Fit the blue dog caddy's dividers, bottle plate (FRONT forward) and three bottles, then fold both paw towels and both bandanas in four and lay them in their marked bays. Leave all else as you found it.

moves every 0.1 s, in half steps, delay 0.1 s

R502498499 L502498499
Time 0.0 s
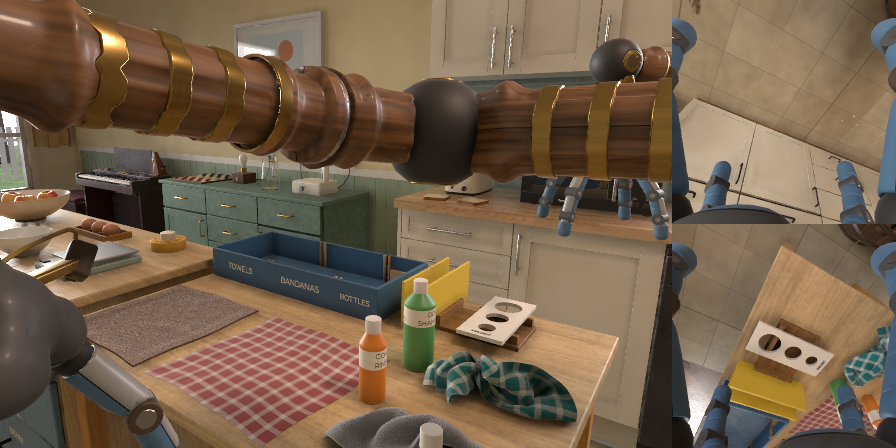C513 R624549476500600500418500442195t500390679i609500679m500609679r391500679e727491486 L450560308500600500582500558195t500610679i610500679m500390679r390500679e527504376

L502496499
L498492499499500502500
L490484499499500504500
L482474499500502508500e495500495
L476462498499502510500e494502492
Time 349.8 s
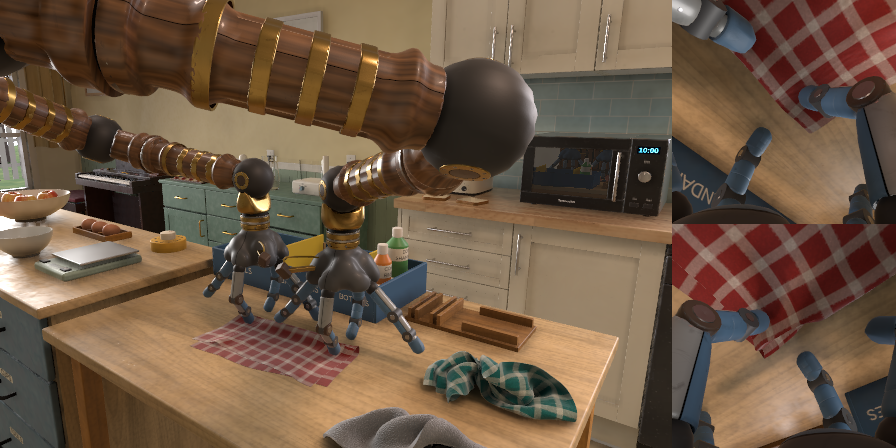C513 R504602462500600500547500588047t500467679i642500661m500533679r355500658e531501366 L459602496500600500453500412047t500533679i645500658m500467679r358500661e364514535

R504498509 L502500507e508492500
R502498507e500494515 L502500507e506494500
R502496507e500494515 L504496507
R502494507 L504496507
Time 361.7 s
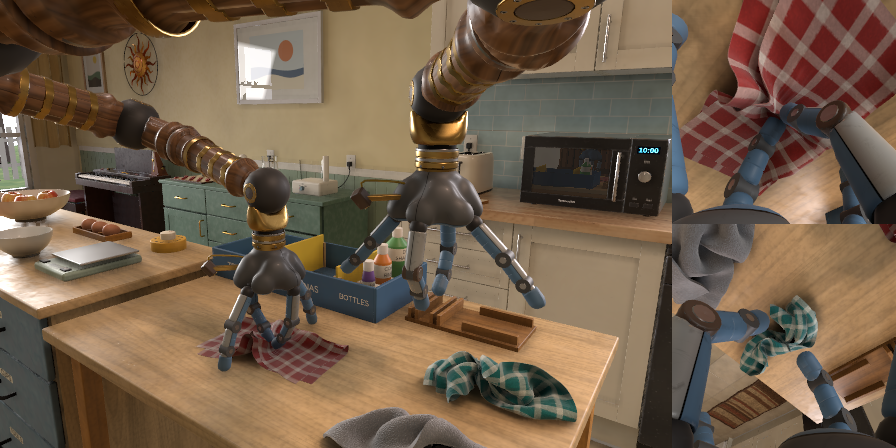C513 R535564422500600500553500585047t500467679i643500661m500533679r355500658e525473319 L470603465500600500420500561000t500508678i616500677m500489679r385500677e389505524

L498482499
L496478499
L496478499
L498478499
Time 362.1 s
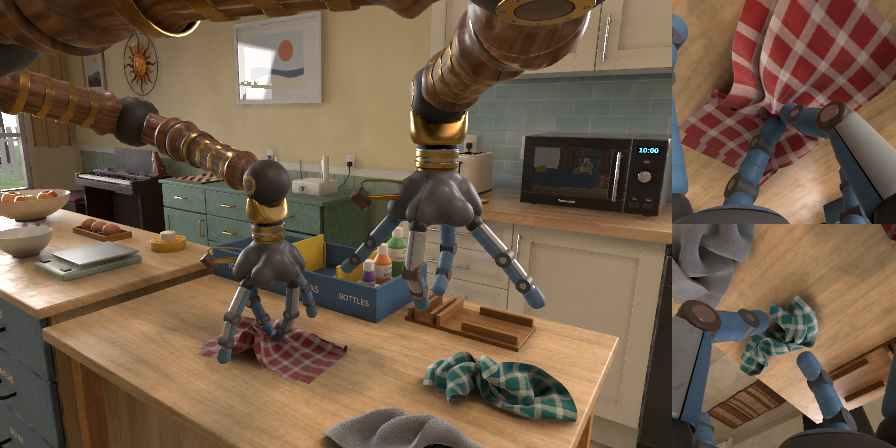C513 R535564422500600500553500585047t500467679i643500661m500533679r355500658e525473319 L470599465500600500420500561000t500508678i616500677m500489679r385500677e388503525

L498478499
L498478499
L496480499
L496480499e504486501
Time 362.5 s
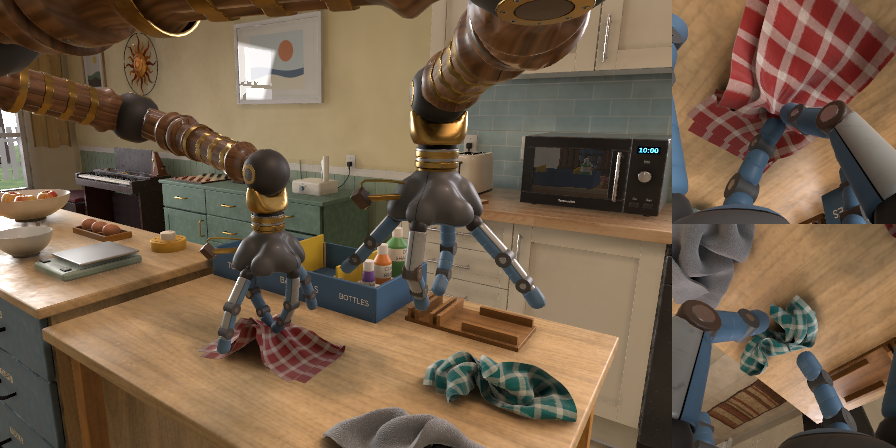C513 R535564422500600500553500585047t500467679i643500661m500533679r355500658e525473319 L470594465500600500420500561000t500508678i616500677m500489679r385500677e388501526

L498478499
L498478499
L498482499
L498484499
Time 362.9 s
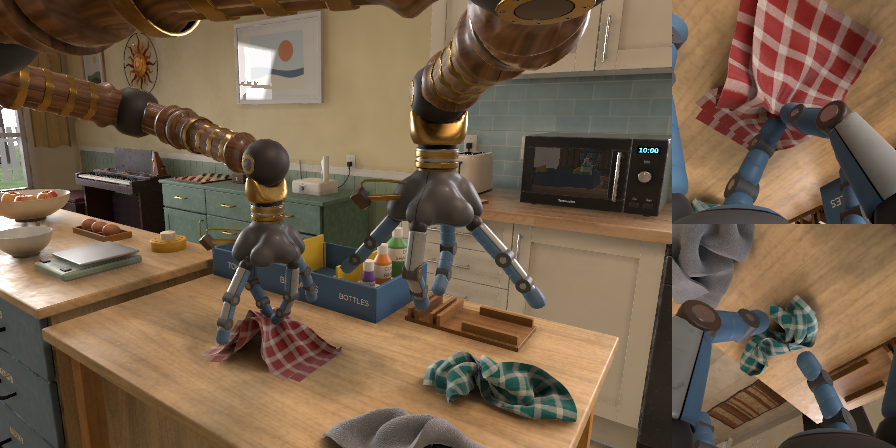C513 R535564421500600500553500585047t500467679i643500661m500533679r355500658e525473319 L470590465500600500420500561000t500508678i616500677m500489679r385500677e388498526

L496488499
L496492501
hold
hold
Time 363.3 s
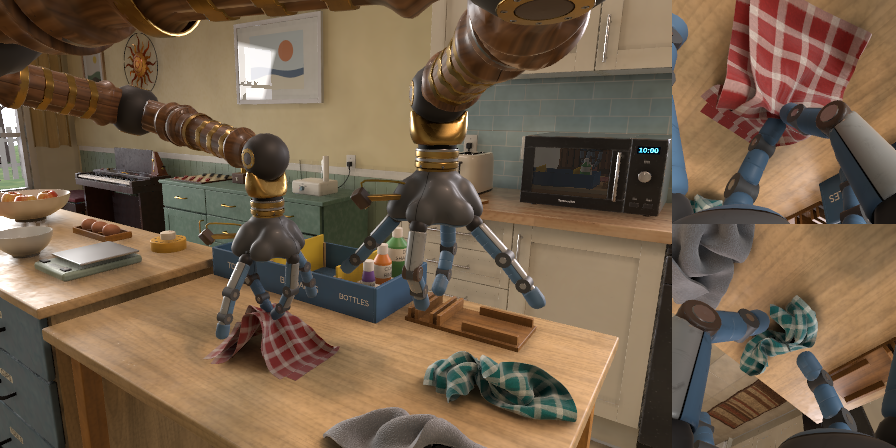C513 R535564422500600500553500585047t500467679i643500661m500533679r355500658e525473319 L470589465500600500420500560000t500508678i616500677m500489679r385500677e388498527

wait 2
Lt500483489i497500501m500528481r502500500
L498498499t500491494i495500501m500510494r503500500
Li495500501r503500501
Li495500501r505500501
Li494500501r505500501
Li494500501m500511493
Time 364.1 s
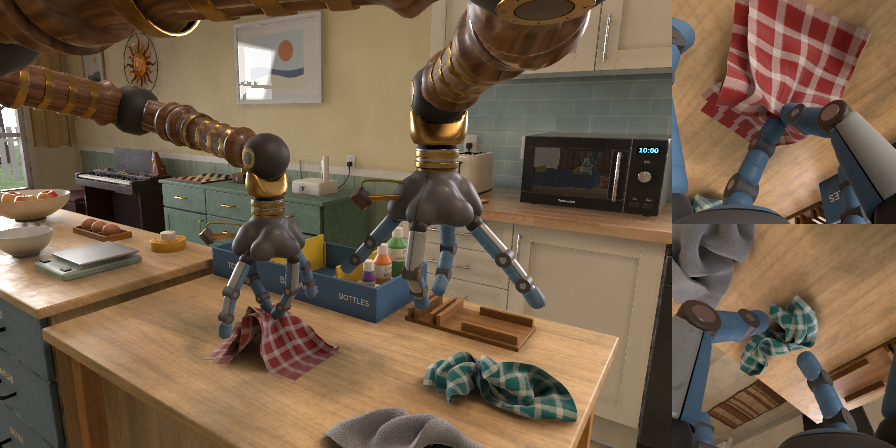C513 R535564422500600500553500585047t500467679i643500661m500533679r355500658e525473319 L470589465500600500420500561000t500508678i609500678m500489679r390500678e388498527

Li494500501r505500501
Li494500501r505500501
Li494500501m500512492r505500501
Li494500500r505500500
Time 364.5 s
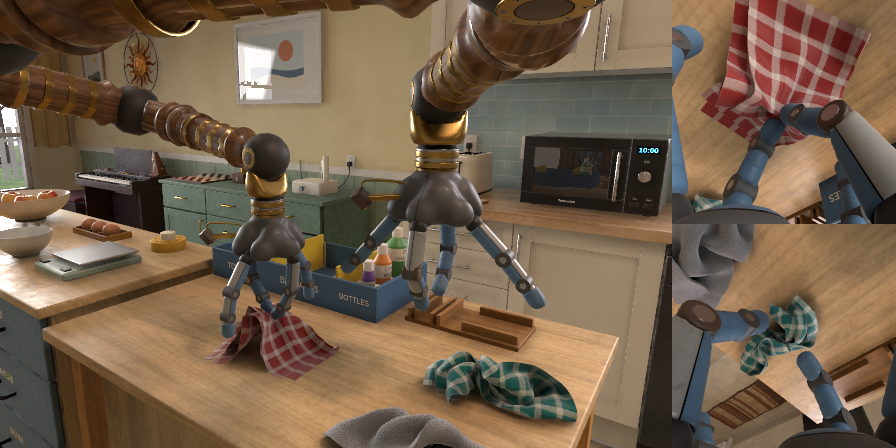C513 R535564422500600500553500585047t500467679i643500661m500533679r355500658e525473319 L470589465500600500420500561000t500508678i602500679m500488678r396500679e388498527

Li495500500r504500500
Li495500500r504500500
Li494500500r505500500
L496494499r505500500
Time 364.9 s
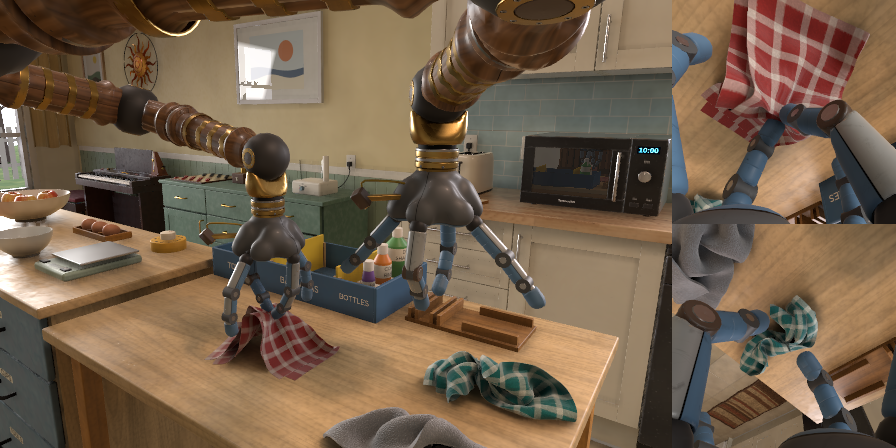C513 R535564422500600500553500585047t500467679i643500661m500533679r355500658e525473319 L470589465500600500420500561000t500507677i594500680m500488678r402500680e388498527

L496490499i495500500r505500500
L498482499i495500499r505500500
L498476499r505500500
L496470499r505500499
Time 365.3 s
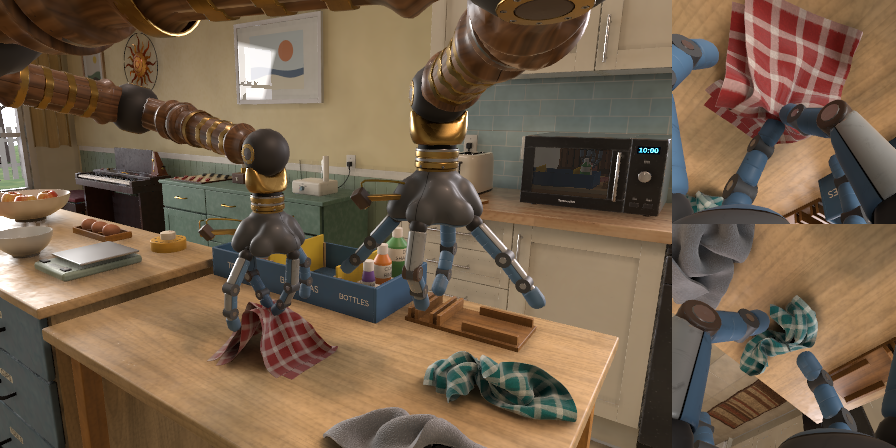C513 R535564422500600500553500585047t500467679i643500661m500533679r355500658e525473319 L470585465500600500420500561000t500507677i588500679m500488678r409500680e388496527

L496466499r504500499e504480501
L496464499e504480501
L498466499e504482501
L498466499e504482501
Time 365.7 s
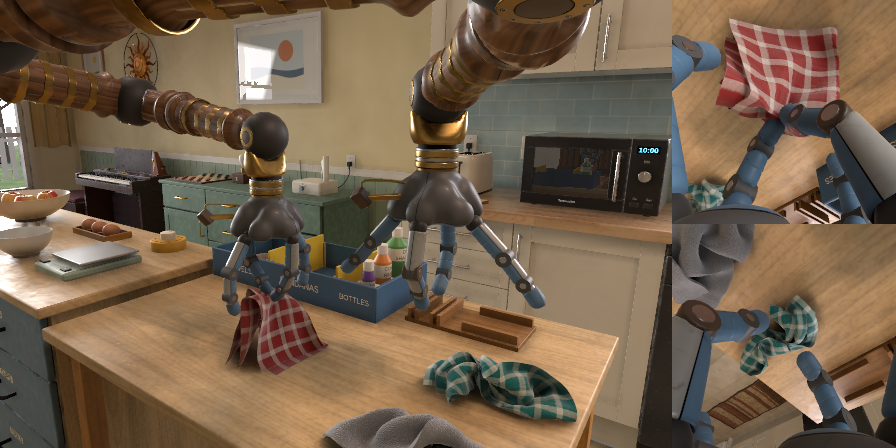C513 R535564421500600500553500585047t500467679i643500661m500533679r355500658e525473319 L470578465500600500420500560000t500507677i587500679m500488678r413500679e388492528

L498464499e504480501
L496466501
L495466503
L496466507
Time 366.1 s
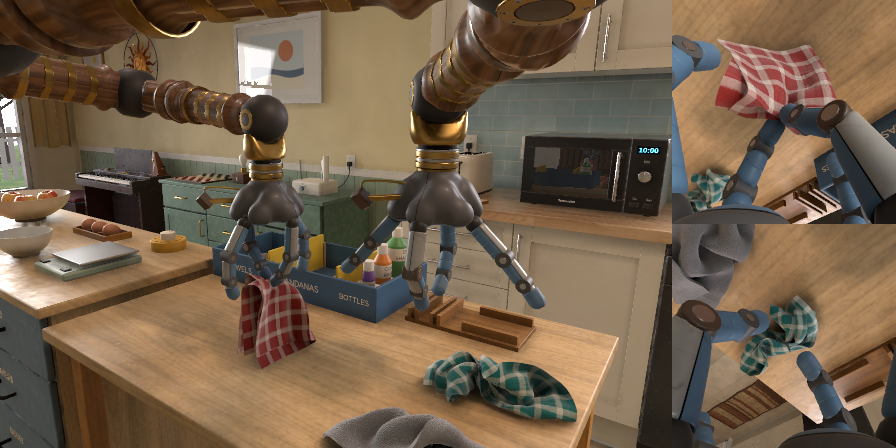C513 R535564422500600500553500585047t500467679i643500661m500533679r355500658e525473319 L470571465500600500420500561000t500507677i587500679m500488678r413500679e388488529

L496468514
L495472519
L494474523
L493478525
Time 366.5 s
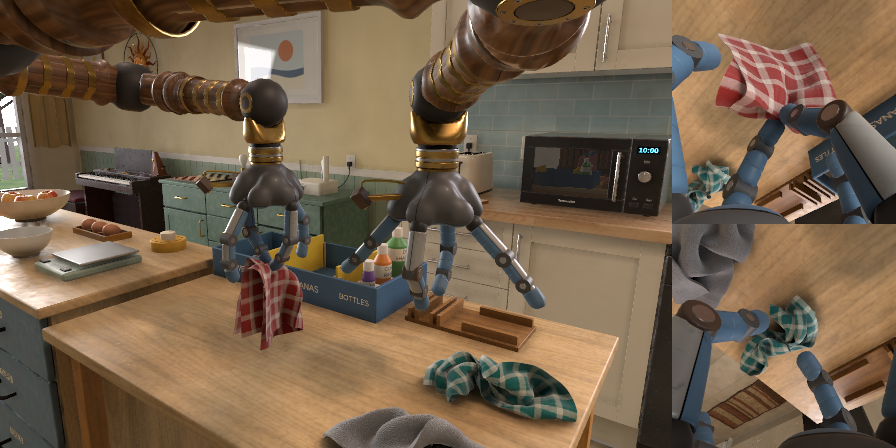C513 R535564421500600500553500585047t500467679i643500661m500533679r355500658e525473319 L470565468500600500420500560000t500507677i587500679m500488678r413500679e386485530

L493482527
L492484529
L492484529e485490509
L494484530e488490507
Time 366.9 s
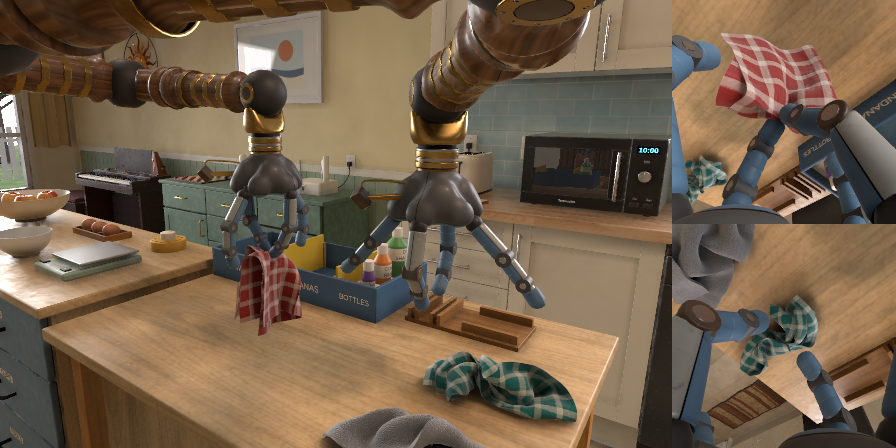C513 R535564422500600500553500585047t500467679i643500661m500533679r355500658e525473319 L469561475500600500420500561000t500507677i587500679m500488678r413500679e382483533

L494486530e488492507
L492486529e485494509
L492484529e485492509
L492484531e488490507
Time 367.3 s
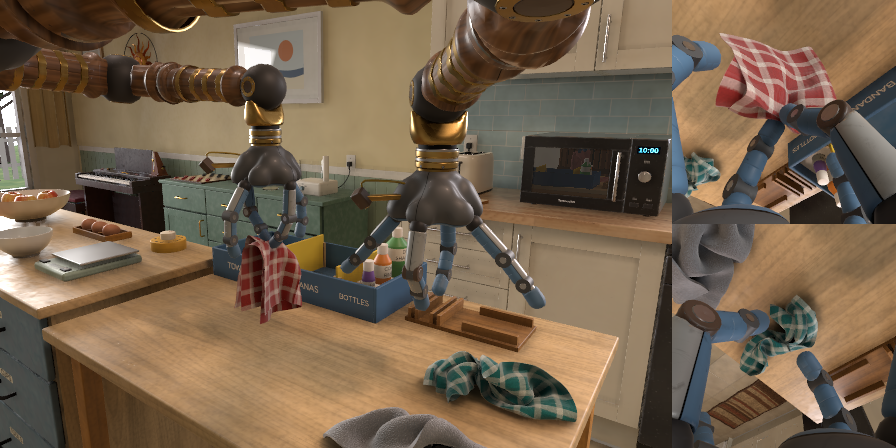C513 R535564422500600500553500585047t500467679i643500661m500533679r355500658e525473319 L468558482500600500420500561000t500507677i587500679m500488678r413500679e378480535

L492484531
L493486525
L494488521
L496490515
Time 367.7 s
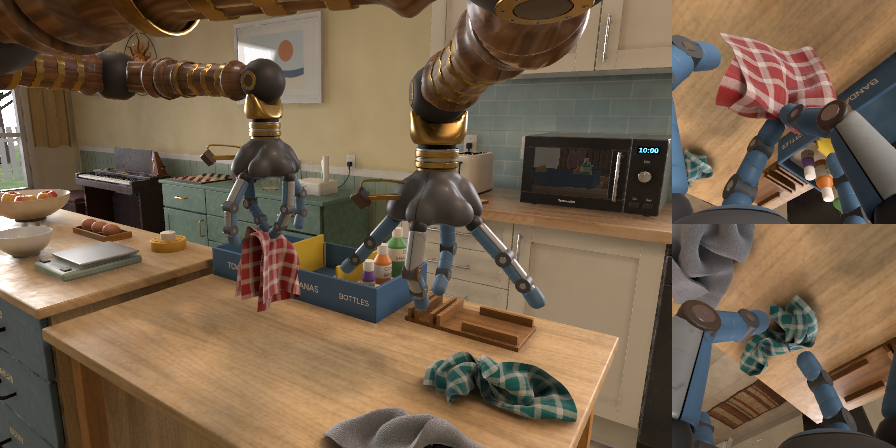C513 R535564422500600500553500585047t500467679i643500661m500533679r355500658e525473319 L467555488500600500420500561000t500507677i587500679m500488678r413500679e375479537

L496494509
hold
L498498501
hold
hold
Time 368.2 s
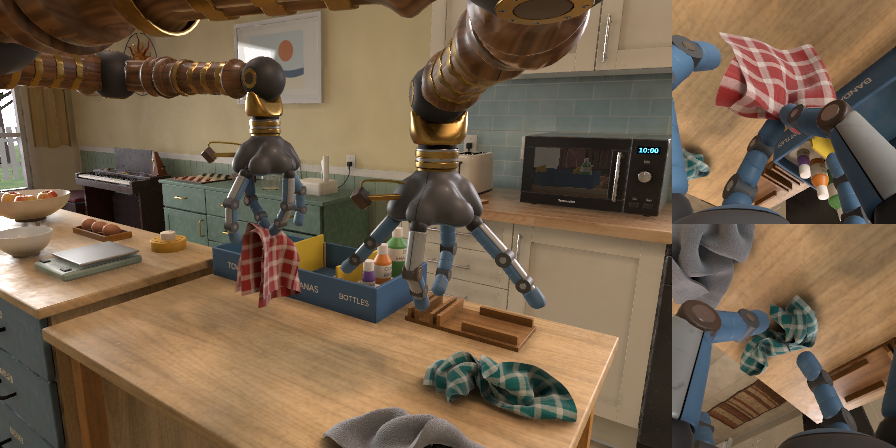C513 R535564421500600500553500585047t500467679i643500661m500533679r355500658e525473319 L467555489500600500420500561000t500507677i587500679m500488678r413500679e374478537

L496498499
hold
hold
hold
hold
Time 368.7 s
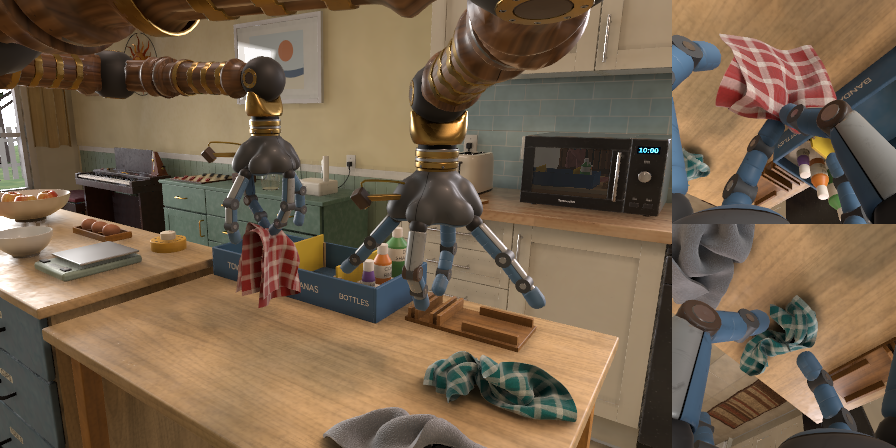C513 R535564422500600500553500585047t500467679i643500661m500533679r355500658e525473319 L467555489500600500420500561000t500507677i587500679m500488678r413500679e374478537

Li498500500r503500500
Li493500500r508500500
hold
hold
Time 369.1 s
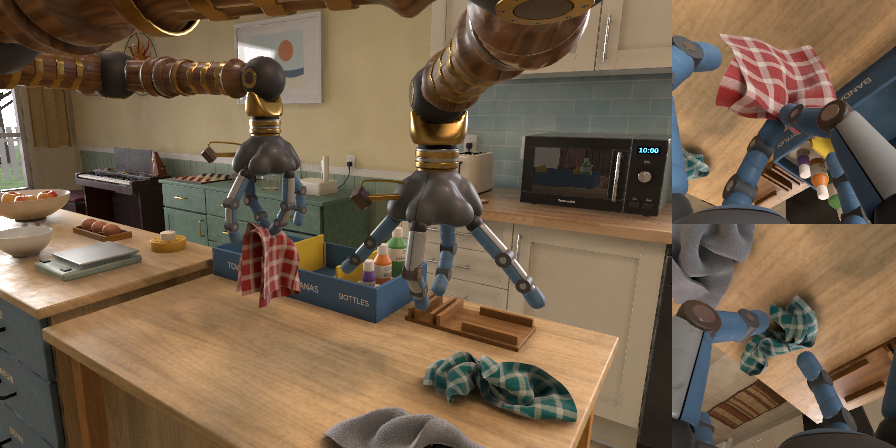C513 R535564422500600500553500585047t500467679i643500661m500533679r355500658e525473319 L467555489500600500420500561000t500507677i583500679m500488678r417500679e374478537

hold
hold
hold
hold
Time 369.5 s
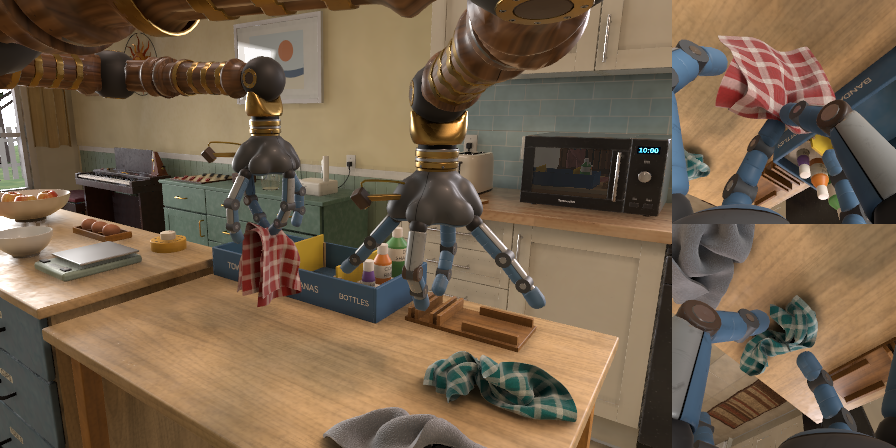C513 R535564422500600500553500585047t500467679i643500661m500533679r355500658e525473319 L467555489500600500420500561000t500508678i581500679m500489677r420500679e374478537

Lt500490493
hold
Lt500491494
hold
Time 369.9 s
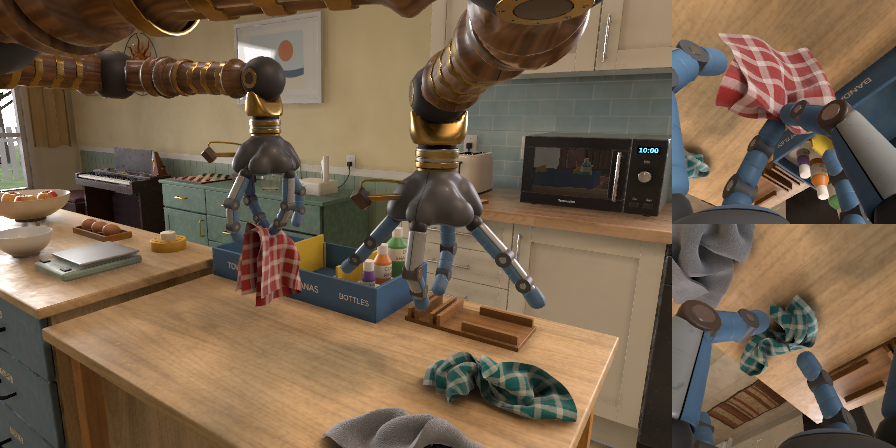C513 R535564422500600500553500585047t500467679i643500661m500533679r355500658e525473319 L467555489500600500420500561000t500508677i581500679m500489677r420500679e374478537

hold
hold
L495498505
L493496513
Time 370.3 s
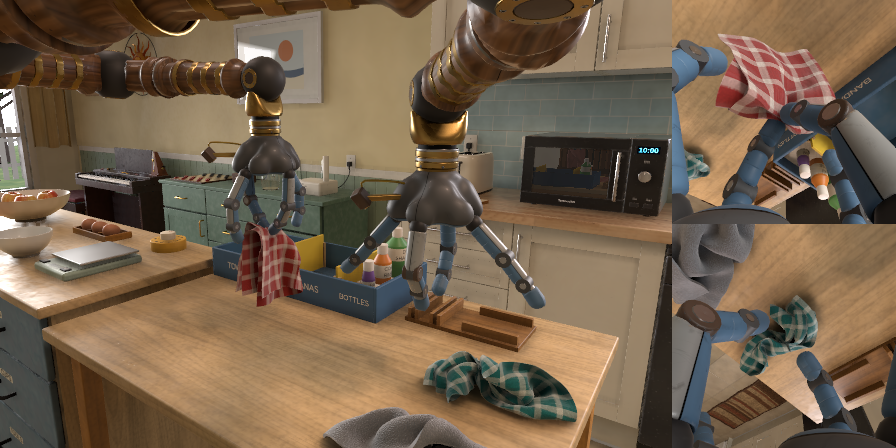C513 R535564422500600500553500585047t500467679i643500661m500533679r355500658e525473319 L467555489500600500420500561000t500508677i581500679m500489677r420500679e374478537

L487492526
L484490537
L479488546e474490512
Re502498507 L478488550
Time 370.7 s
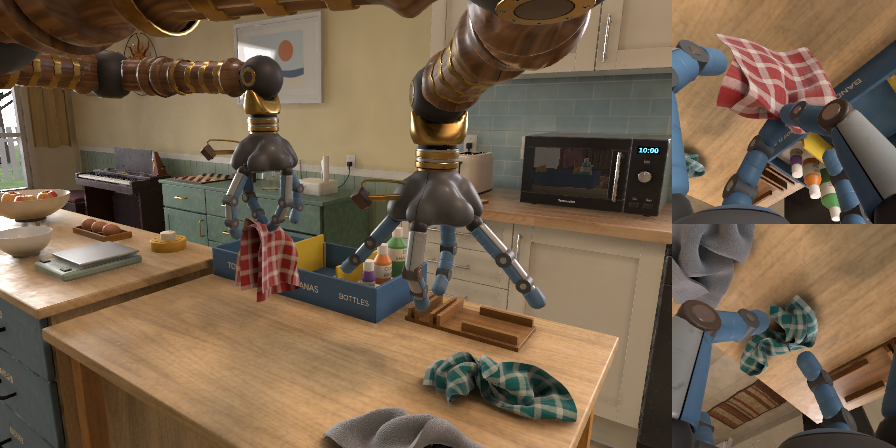C513 R535564422500600500553500585047t500467679i643500661m500533679r355500658e525474319 L465554496500600500420500561000t500508677i581500679m500489677r420500679e368477540

L477488554
L479486555
L477488554
L478488552
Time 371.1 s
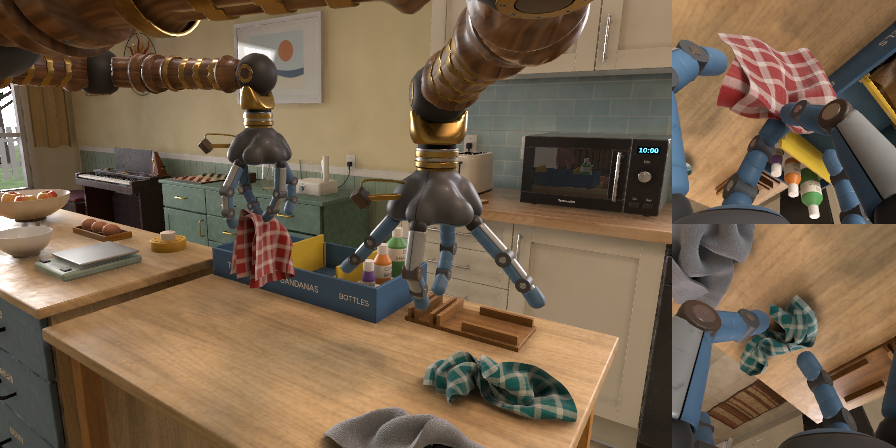C513 R535564422500600500553500585047t500467679i643500661m500533679r355500658e525473319 L460551508500600500420500561000t500508677i581500679m500489677r420500679e360476543

L478488552
L480488553e478492506
L482488553e478492506
L482490553
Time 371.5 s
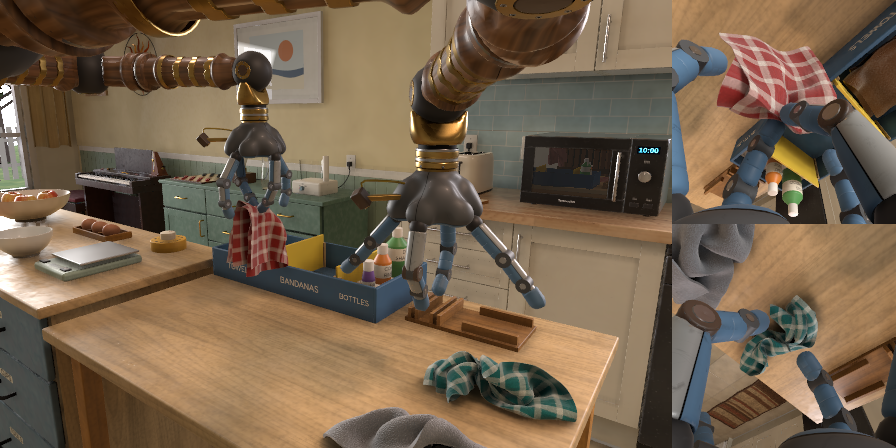C513 R535564422500600500553500585047t500467679i643500661m500533679r355500658e525472319 L457549520500600500420500561000t500508677i581500679m500489677r420500679e354475545

L486492554
L489492557
L493494558e496494501
L498496555
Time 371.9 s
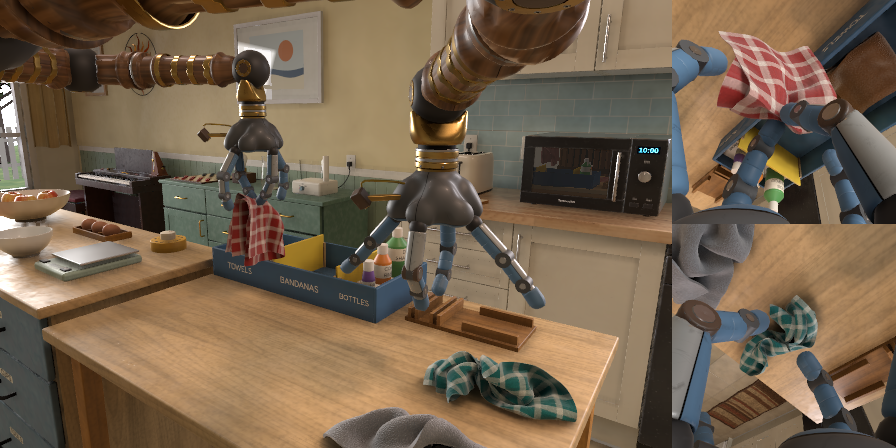C513 R535564422500600500553500585047t500467679i643500661m500533679r355500658e525472319 L454547532500600500420500561000t500508677i581500679m500489677r420500679e350474545

L502496556
L506498557
L510500556
Re502504507 L510502554e522502495
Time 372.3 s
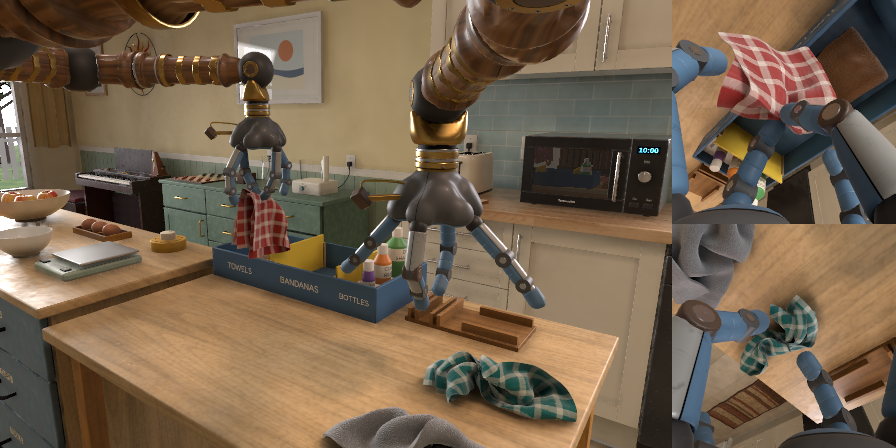C513 R535564422500600500553500585047t500467679i643500661m500533679r355500658e525472319 L456547545500600500420500561000t500508677i581500679m500489677r420500679e351475545

L511502553e526498495
L512500555
L512498555
L510504554
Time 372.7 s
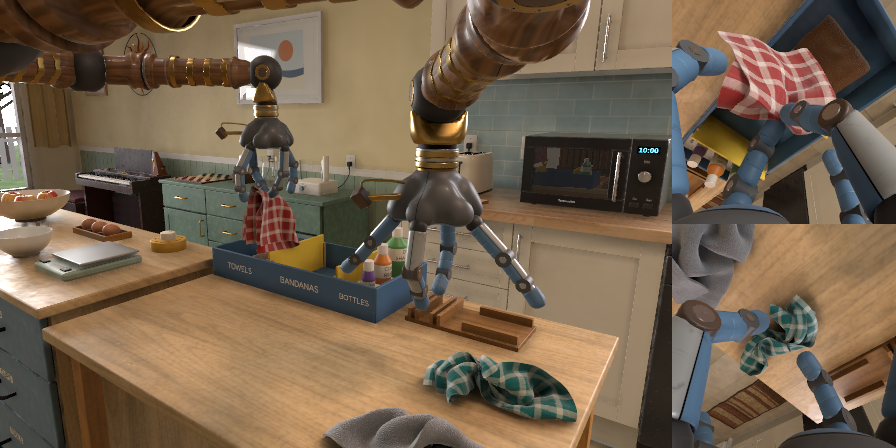C513 R535564422500600500553500585047t500467679i643500661m500533679r355500658e525472319 L459548557500600500420500561000t500508677i580500679m500489677r420500679e355475544

L515508554
L519512546e540506488
L520518526501500498500
L520522509
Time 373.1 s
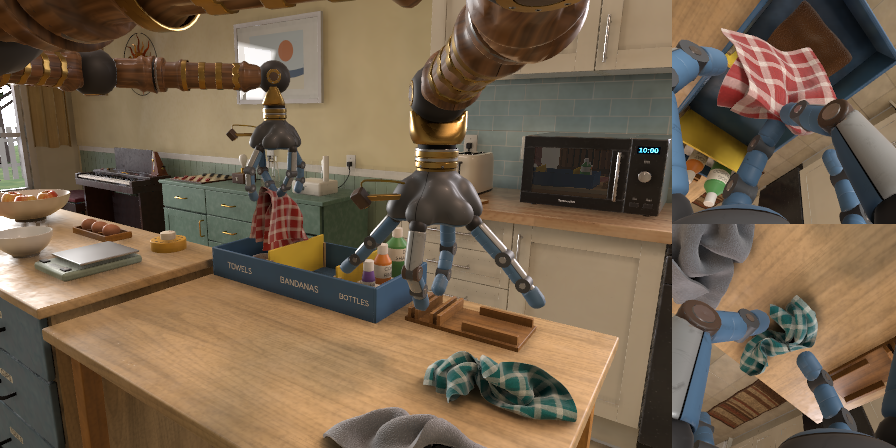C513 R535564422500600500553500585047t500467679i643500661m500533679r355500658e525472319 L463550568500600499420500561000t500508677i580500679m500489677r420500679e362476542

L518526494501500496500
L518524488499500496500
L516524486
L516524486499500498500
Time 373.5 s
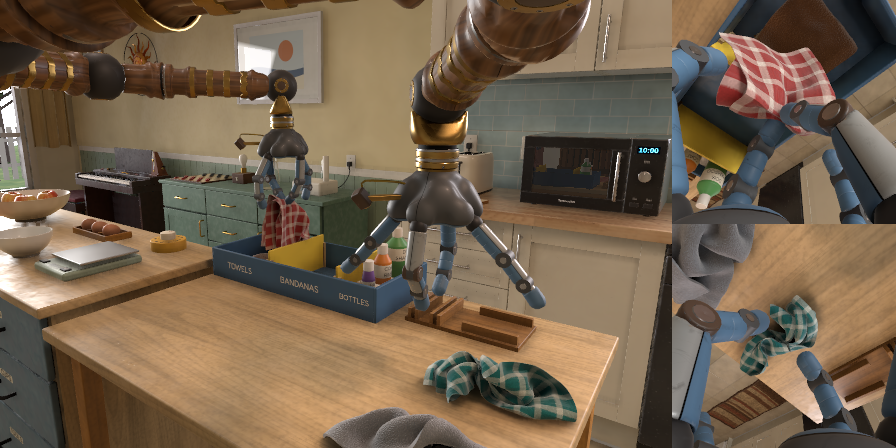C513 R535564421500600500553500585047t500467679i643500661m500533679r355500658e525472319 L468556567502600498420502561000t500508677i580500679m500489677r420500679e366480541

L514524485499500496500
L515524483
L515524483499500498500
L517522484499500498500e526514488
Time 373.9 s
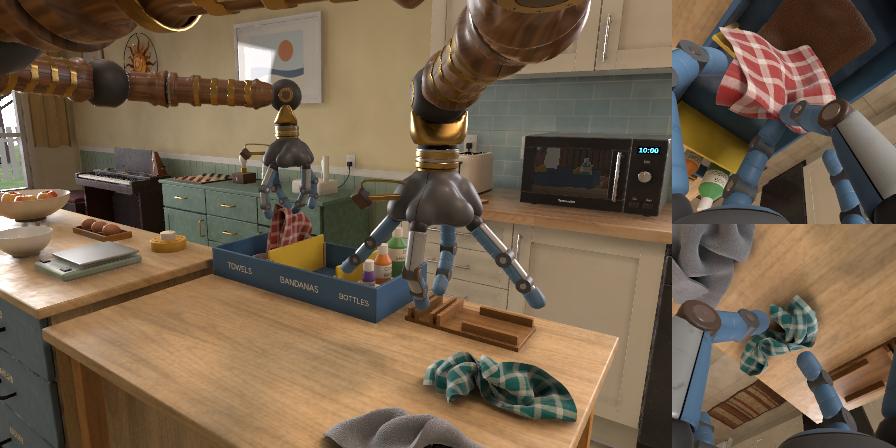C513 R535564422500600500553500585047t500467679i643500661m500533679r355500658e525472319 L472561564503600498421504561000t500508677i580500679m500489677r420500679e368485539

L516520486499500496500e521510491
L514518487497500495500
L512518487497500495500
L514516487497500495500
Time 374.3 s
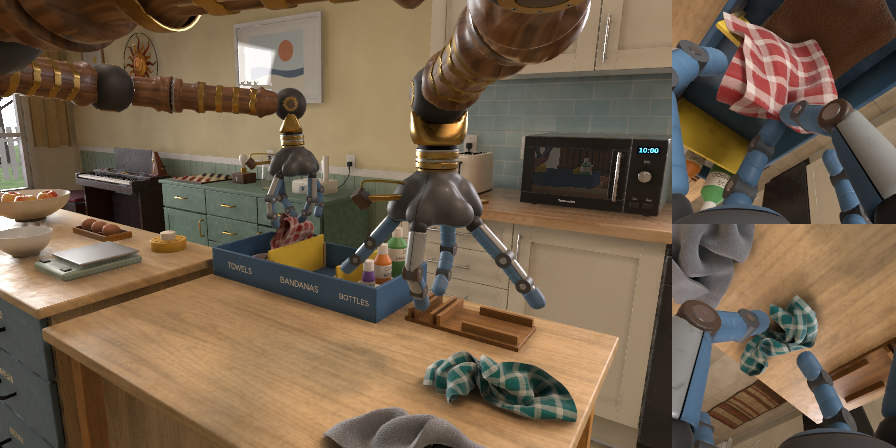C513 R535564421500600500553500585047t500467679i643500661m500533679r355500658e525472319 L477566561506600496421507561000t500508677i580500679m500489677r420500679e371487538

L514518485
L514516485497500497500
L514516485497500495500
L512518487
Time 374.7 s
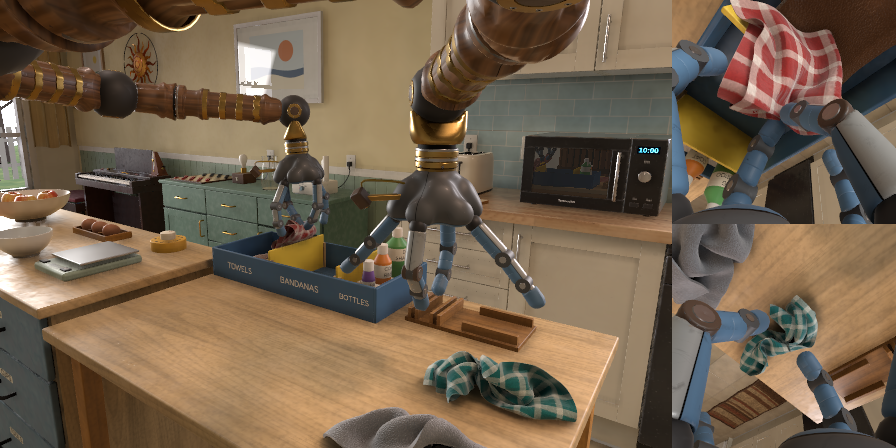C513 R535564422500600500553500585047t500467679i643500661m500533679r355500658e525472319 L480570558508599494421510560000t500508677i580500679m500489677r420500679e373490537

L512518487499500496500
L514516487497500495500
L514516487
L512516487497500497500
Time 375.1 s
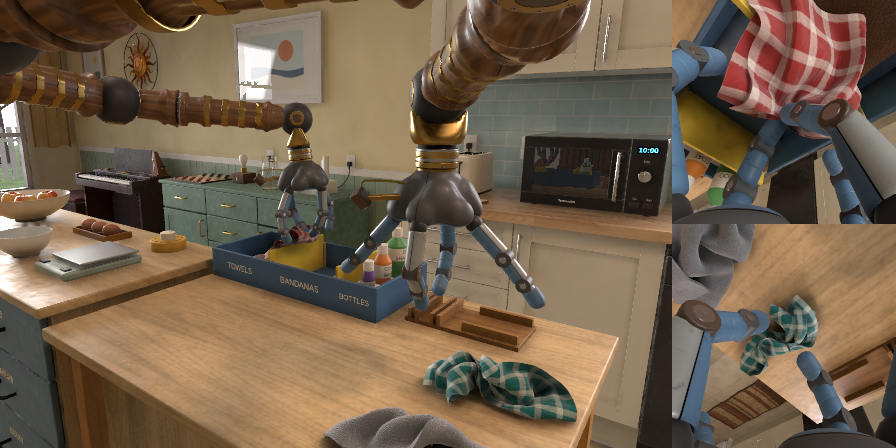C513 R535564422500600500553500585047t500467679i643500661m500533679r355500658e525472319 L484575555511599492421513560000t500508677i580500679m500489677r420500679e375493535

L512516487497500495500
L512516487
L511516489499500498500e520508487
L511518489499500498500e520506487
